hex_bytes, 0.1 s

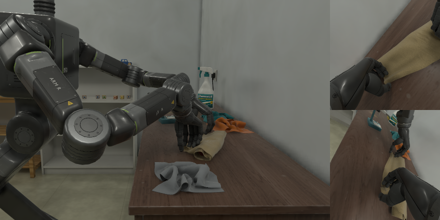R 69 286 870, 0 100 0, 44 0 90, 25, tips 15 27 124, 21 67 125, 4 66 125, -13 67 122, -27 69 109. L 156 287 1076, 1 100 0, -95 1 33, 25, tips 15 -27 124, 21 -66 125, 4 -67 125, -13 -67 122, -27 -69 109. Base. Camera 1108, 0 18 98, 100 -1 0

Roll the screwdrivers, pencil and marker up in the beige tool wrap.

80D7F57E7800800800B508017E080180181E7FC7FE8208038008327FF80B8307F780980F7EA800800800B468008288008007D67FF7FF7D88008007CE8008047D1801800800800
